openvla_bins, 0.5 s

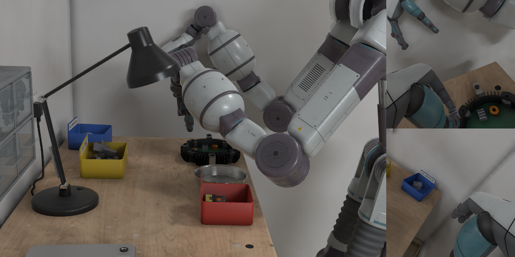R -75 -185 2020, -3 96 27, -100 -2 -2, 119, tips 21 -14 152, 30 130 154, 6 130 155. L -15 -14 1794, 8 95 30, 18 29 -94, 7, tips 22 -39 153, 23 -77 155, 9 -56 79. Base. Camera 567, 3 -96 -27

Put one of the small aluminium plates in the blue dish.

128 128 128 128 128 128 255 128 128 128 128 128 128 128 128 128 35 119 150 125 105 129 0 128 125 127 129 131 127 128 128 128 128 128 128
